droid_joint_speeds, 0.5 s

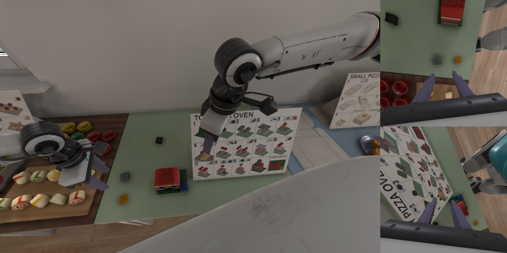R joints 113 49 -105 132 -78 80 -139, 329 -165 229, 3 3 -100, -63 77 0, 44. L joints 91 51 -109 115 -97 74 -26, 398 221 95, -1 1 -100, -100 0 1, 55. Torso joints 357. Base. Head -20 50. Camera 142 -26 582, 60 -22 -77, -34 -94 0

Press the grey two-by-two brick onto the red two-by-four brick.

[0.20, 0.30, 0.07, -0.21, 0.23, 0.33, 0.20, 0.65, -0.19, -0.32, -0.02, -0.28, -0.10, -0.13, -0.02, 0.57, 0.000, 0.000, 0.000, 0.000, 0.00, 0.00]
